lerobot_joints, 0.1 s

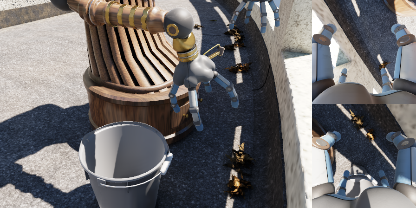R joints -37 -27 37 111 28 -73 78, 444 -292 365, 27 22 -94, 25 -96 -15, 174, tips 0 -98 180, 96 0 180, 0 96 180, -96 0 180. L joints -79 -46 59 126 37 -92 67, 432 335 492, 7 -2 -100, -84 -54 -5, 195, tips 0 110 179, 110 0 179, 0 -110 179, -110 0 179. Torso joints 112. Camera 679 -972 797, -45 73 -52, 85 53 0
{"right_j1.pos": -37.5, "right_j2.pos": -27.3, "right_j3.pos": 37.0, "right_j4.pos": 111.4, "right_j5.pos": 28.4, "right_j6.pos": -72.8, "right_j7.pos": 78.2, "right_grip.pos": 89, "right_thumb_x.pos": 0.0, "right_thumb_y.pos": -97.8, "right_thumb_z.pos": 179.9, "right_index_x.pos": 95.8, "right_index_y.pos": 0.0, "right_index_z.pos": 180.3, "right_middle_x.pos": 0.0, "right_middle_y.pos": 95.5, "right_middle_z.pos": 180.3, "right_ring_x.pos": -95.5, "right_ring_y.pos": 0.0, "right_ring_z.pos": 180.3, "left_j1.pos": -78.7, "left_j2.pos": -46.4, "left_j3.pos": 59.0, "left_j4.pos": 125.6, "left_j5.pos": 37.1, "left_j6.pos": -91.6, "left_j7.pos": 66.8, "left_grip.pos": 100, "left_thumb_x.pos": 0.0, "left_thumb_y.pos": 109.8, "left_thumb_z.pos": 178.8, "left_index_x.pos": 109.9, "left_index_y.pos": 0.0, "left_index_z.pos": 178.8, "left_middle_x.pos": 0.0, "left_middle_y.pos": -109.9, "left_middle_z.pos": 178.8, "left_ring_x.pos": -109.9, "left_ring_y.pos": 0.0, "left_ring_z.pos": 178.8, "t1.pos": 112.3}

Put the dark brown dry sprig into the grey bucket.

{"right_j1.pos": -36.0, "right_j2.pos": -25.3, "right_j3.pos": 32.6, "right_j4.pos": 106.4, "right_j5.pos": 29.2, "right_j6.pos": -64.9, "right_j7.pos": 81.2, "right_grip.pos": 85, "right_thumb_x.pos": 0.0, "right_thumb_y.pos": -99.8, "right_thumb_z.pos": 178.9, "right_index_x.pos": 99.8, "right_index_y.pos": 0.0, "right_index_z.pos": 179.3, "right_middle_x.pos": 0.0, "right_middle_y.pos": 99.5, "right_middle_z.pos": 179.3, "right_ring_x.pos": -99.5, "right_ring_y.pos": 0.0, "right_ring_z.pos": 179.3, "left_j1.pos": -78.7, "left_j2.pos": -46.4, "left_j3.pos": 59.0, "left_j4.pos": 125.5, "left_j5.pos": 37.1, "left_j6.pos": -91.5, "left_j7.pos": 66.8, "left_grip.pos": 100, "left_thumb_x.pos": 0.0, "left_thumb_y.pos": 109.8, "left_thumb_z.pos": 178.8, "left_index_x.pos": 109.9, "left_index_y.pos": 0.0, "left_index_z.pos": 178.8, "left_middle_x.pos": 0.0, "left_middle_y.pos": -109.9, "left_middle_z.pos": 178.8, "left_ring_x.pos": -109.9, "left_ring_y.pos": 0.0, "left_ring_z.pos": 178.8, "t1.pos": 112.9}
